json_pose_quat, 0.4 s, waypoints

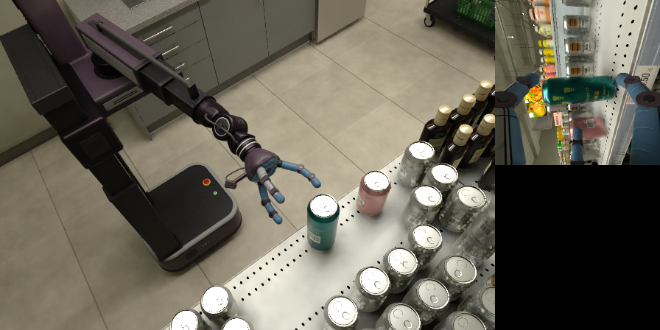R 158 -868 1350, 0 -99 -14, 50 12 -86, 127, tips 0 -71 147, 62 36 147, -62 36 147. Camera -87 -1208 2094, 24 53 -81, 81 -57 -13
{"arm": {"position": [0.158, -0.868, 1.350], "rotation": [0.168, 0.195, 0.730, -0.634], "gripper": 0.127, "thumb": [0.000, -0.071, 0.147], "index": [0.062, 0.036, 0.147], "middle": [-0.062, 0.036, 0.147]}}

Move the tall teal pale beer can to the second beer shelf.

{"arm": {"position": [0.158, -0.943, 1.350], "rotation": [0.169, 0.195, 0.729, -0.634], "gripper": 0.128, "thumb": [0.000, -0.071, 0.146], "middle": [-0.063, 0.037, 0.147]}}
